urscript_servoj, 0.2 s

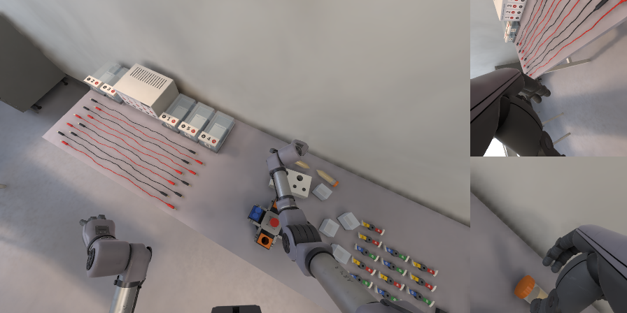R joints 17 -5 57 -42 -54 47, 547 -304 67, -12 -20 -97, 85 -52 0, 48, tips 15 15 125, 23 79 125, 5 78 126, -11 40 66, -27 38 59. L joints -40 15 137 -35 -85 0, 189 449 262, -34 69 -63, -94 -21 27, 96, tips 15 12 123, 26 -105 124, 5 -106 125, -16 -106 122, -40 -102 103. Torso joints 649. Base. Camera 216 -2 916, 36 -1 -93, -3 -100 0
servoj([0.3039, -0.0899, 0.9979, -0.7409, -0.9462, 0.8198]) # right
rq_move(128) # right
set_thumb([0.015, 0.015, 0.125]) # right
set_index([0.023, 0.079, 0.125]) # right
set_middle([0.005, 0.078, 0.126]) # right
set_ring([-0.011, 0.040, 0.066]) # right
set_little([-0.027, 0.038, 0.059]) # right
servoj([-0.7003, 0.2613, 2.3915, -0.6138, -1.4830, 0.0037]) # left
rq_move(0) # left
set_thumb([0.015, 0.012, 0.123]) # left
set_index([0.026, -0.105, 0.124]) # left
set_middle([0.005, -0.106, 0.125]) # left
set_ring([-0.016, -0.106, 0.122]) # left
set_little([-0.040, -0.102, 0.103]) # left
set_torso([0.649])
set_base([0.000, 0.000, 0.0000])

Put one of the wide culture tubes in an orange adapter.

servoj([0.3056, -0.0890, 0.9845, -0.7455, -0.9368, 0.8285]) # right
rq_move(127) # right
